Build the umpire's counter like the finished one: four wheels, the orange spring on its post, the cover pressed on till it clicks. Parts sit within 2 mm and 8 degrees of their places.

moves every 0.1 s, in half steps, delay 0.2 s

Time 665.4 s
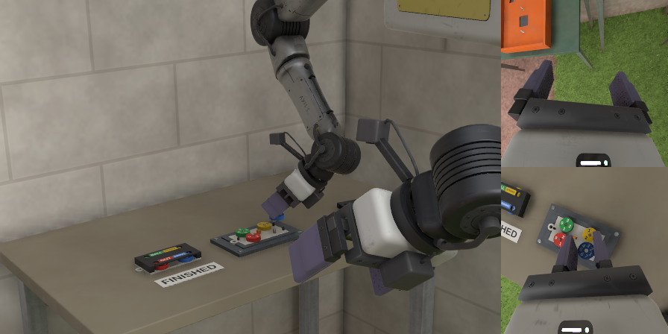C517 R510630604431568525534499594028e518540645 L522580420442565550581537545094e616582430

R495510493498484499500
R498510495498488499500
R497510496500492500500
hold
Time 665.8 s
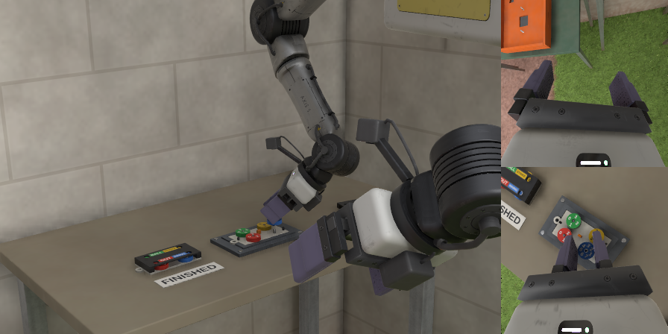C517 R509632603428568513518500598028e518539645 L522580420442565550581537545094e616582430

hold
hold
R502504501
R503508499
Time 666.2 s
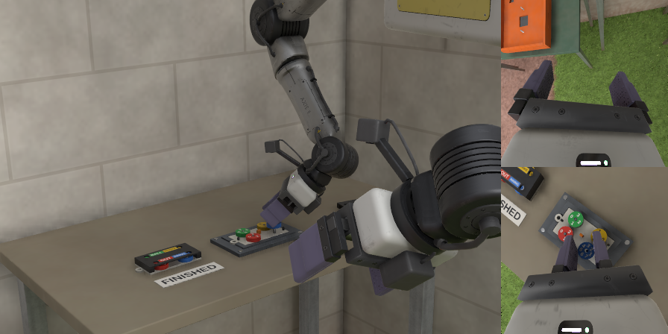C517 R509633602428568511514500599028e518539645 L522580420442565550581537545094e616582430

R503510499
R500508500
R500508500
R500508500
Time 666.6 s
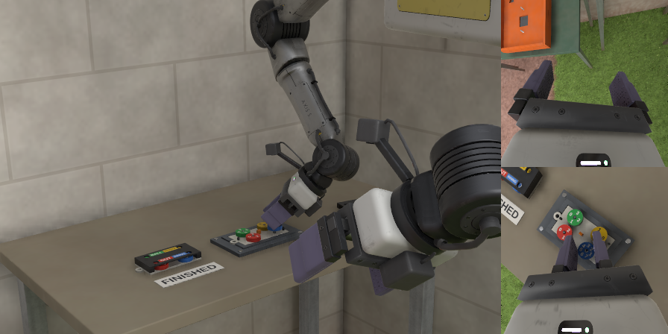C517 R509634602428568511515500599028e518540644 L522580420442565550581537545094e616582430

R500510500
R500512500e493508492
R500510500
hold
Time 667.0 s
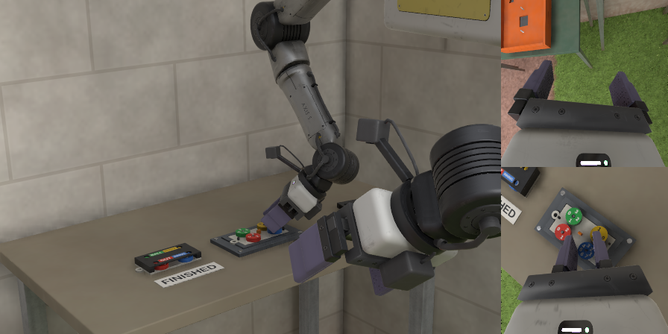C517 R509636602428568511515500599028e518542643 L522580420442565550581537545094e616582430

hold
R500504500500500500510
R500504500500500500505
hold
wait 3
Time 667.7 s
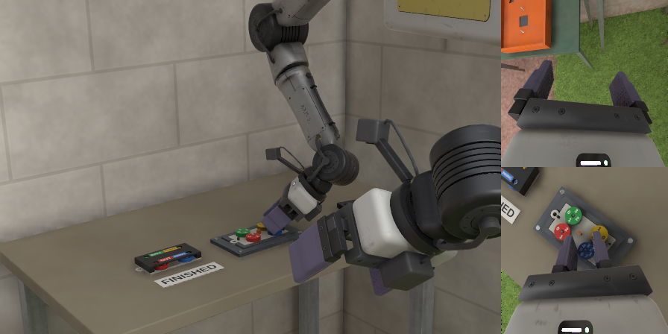C517 R509637602428568511515500599028e517542643 L522580420442565550581537545094e616582430

R500496500
R500488500
R504476502500498500500
R512464506500492500500
